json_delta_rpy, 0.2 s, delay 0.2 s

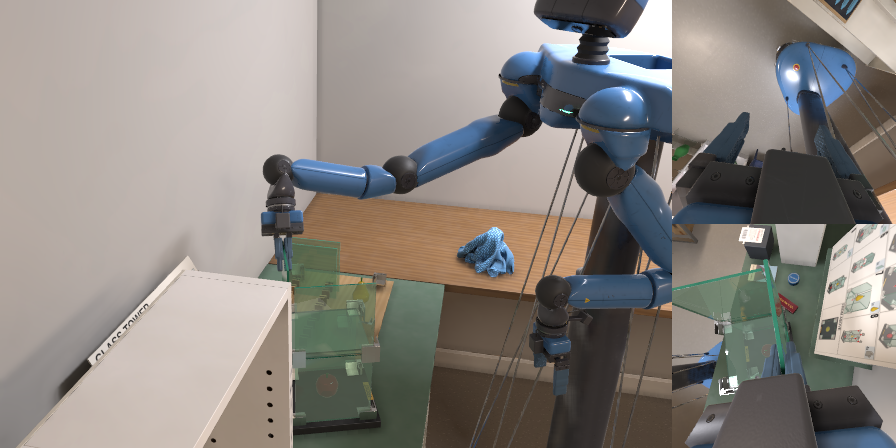R 719 56 371, -1 55 -83, 100 2 0, 9. L 118 216 137, -12 0 -99, 0 -100 0, 94. Base. Camera 790 1391 1060, -13 -91 -40, -99 13 2

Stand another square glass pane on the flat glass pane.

{"right": {"position": {"x": 0.3, "y": -0.1, "z": -5.3}, "rotation": {"roll": 0.2, "pitch": 0.2, "yaw": 0.1}, "grip": 0.00}}
